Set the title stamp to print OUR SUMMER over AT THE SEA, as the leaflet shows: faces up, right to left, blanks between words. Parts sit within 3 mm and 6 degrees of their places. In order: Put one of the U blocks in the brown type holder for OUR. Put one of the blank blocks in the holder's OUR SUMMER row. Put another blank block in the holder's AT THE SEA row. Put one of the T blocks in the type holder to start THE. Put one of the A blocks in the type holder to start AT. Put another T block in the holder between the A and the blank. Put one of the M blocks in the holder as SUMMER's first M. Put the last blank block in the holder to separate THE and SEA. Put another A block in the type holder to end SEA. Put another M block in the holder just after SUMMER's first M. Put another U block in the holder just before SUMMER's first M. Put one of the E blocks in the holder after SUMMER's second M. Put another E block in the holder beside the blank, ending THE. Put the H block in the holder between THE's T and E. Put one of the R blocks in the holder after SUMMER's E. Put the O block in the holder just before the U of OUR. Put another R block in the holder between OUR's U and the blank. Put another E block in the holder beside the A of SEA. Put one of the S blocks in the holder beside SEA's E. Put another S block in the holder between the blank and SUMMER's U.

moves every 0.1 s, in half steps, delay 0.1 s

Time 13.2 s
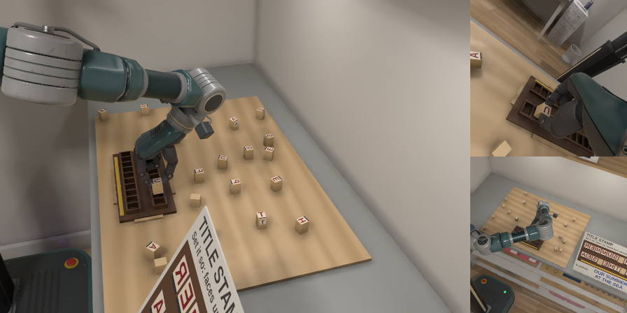C535 R460641429498600500403498475006t515531623i516560625m507545563r490543556l478542551e433558390

R497510501
R499510502
R499510502
R497510501
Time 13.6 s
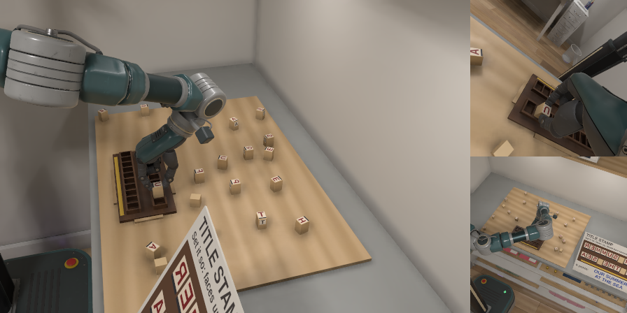C535 R460643429497600500403498475006t515531623i516560625m507545563r490543556l478542551e433559390

R496510503
R496510503t502512497
R499510502
R497506501
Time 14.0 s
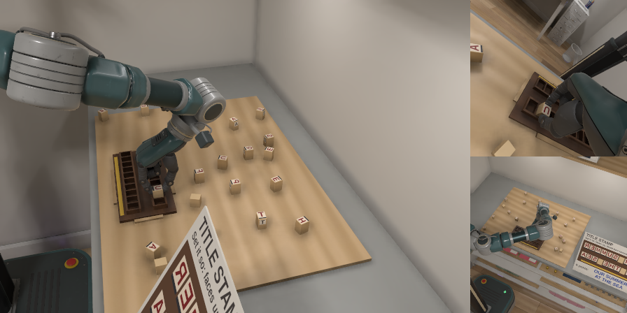C535 R460645429497600500403498475006t516531624i516560625m507545563r490543556l478542551e434560391

R497498501
hold
hold
hold
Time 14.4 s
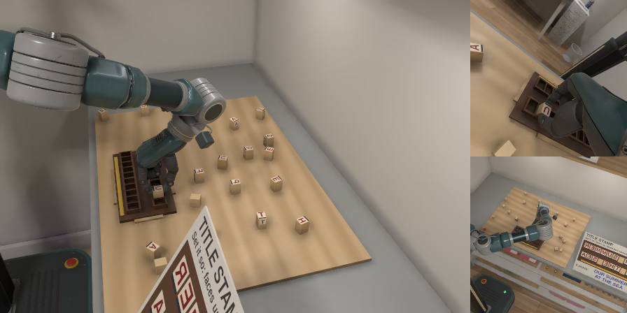C535 R460645429497600500403498475008t516531624i515562625m507545563r490543556l478542551e434560391

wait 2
Rt501510497i501489496
Rt501504499i501496499
Rt500499500i500499500
Rt500499500i500501500
Rt500498500
Rt500498500i500501500
Rt500496500i500503500
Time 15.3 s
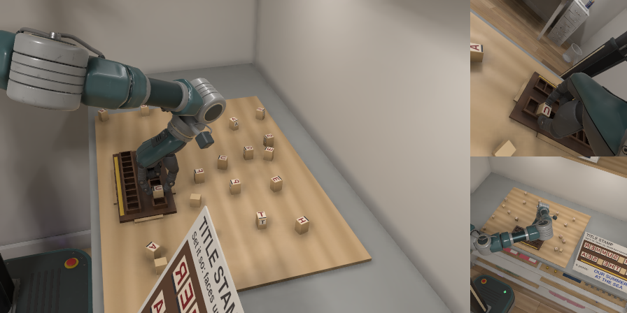C535 R460645429497600500403498475011t515528624i515565626m507545563r490543556l478542551e434560391

Rt500498500
hold
Ri500502499m500499505r500498504l501498502
Rt500499500m500498507r500499504l500499503
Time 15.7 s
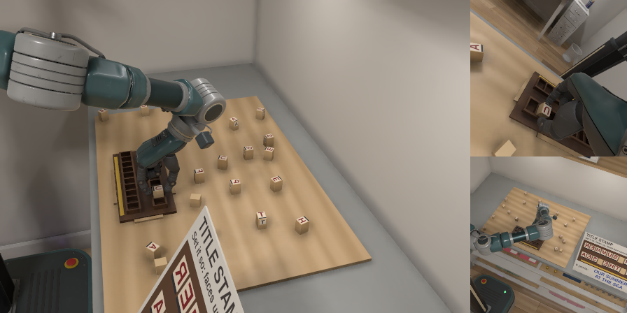C535 R460646429497600500403498475015t515526624i515567625m507544564r490542556l478541551e434560391

R497484501t500496500i500504500m500498508r500498507l501498506
R500470500500502500500m499500506
R504462500500504500500m499501504r500500504l500500502
R512464499500508500500i500501500m500500502r500500502l500500502
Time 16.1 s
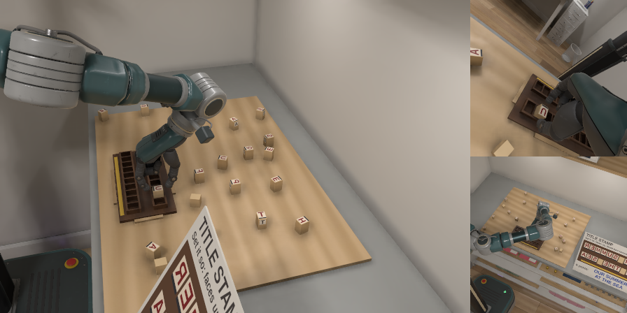C535 R461641429497600501403498475019t515523624i515571625m506543572r490540563l479539557e433559390

R534472496498522499500m500501502r500500502
R556482494498534499500r500500502l501499502
R567498493499538497500r500500502
R570510492499540497500l500500501
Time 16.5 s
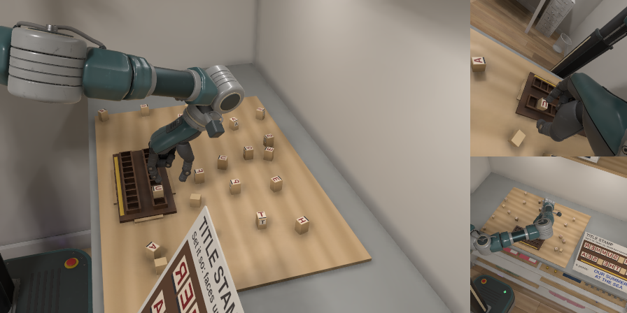C535 R472637427498600501400498497021t515522624i515572625m506544574r490541566l479539559e435559393

R554520493499532497500
R534524496499522497500
R514516499
R502504501499502497500
